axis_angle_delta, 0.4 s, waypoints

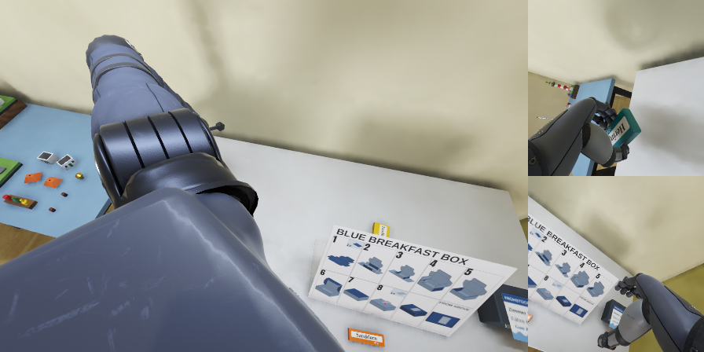R 456 -270 377, 6 0 -100, 77 64 4, 85, tips 15 -3 124, 21 97 126, 4 97 125, -12 98 122, -28 98 106. L 120 703 91, -34 -3 -94, 10 -100 0, 47, tips 16 -18 124, 21 -80 125, 4 -80 126, -13 -79 121, -27 -75 109. Base. Head 57 58. Camera 87 58 816, 28 44 -85, 84 -54 0

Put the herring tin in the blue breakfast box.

right position: -0.1 -0.1 0.0; rotation: -0.63 0.65 -0.42 0.2; gripper: 8.6; thumb: 0.0 0.0 0.0; index: 0.0 0.0 0.0; middle: 0.0 0.0 0.0; ring: 0.0 0.0 0.0
left position: 4.2 -5.4 0.1; rotation: -0.36 0.06 -0.93 0.5; gripper: 3.2; thumb: -0.1 -1.8 -0.4; index: 0.0 1.1 -0.1; middle: 0.0 0.9 -0.2; ring: 0.0 0.2 0.0; little: 0.0 0.0 0.0
base: 0.1 0.0 0.1
head: -0.1 0.0
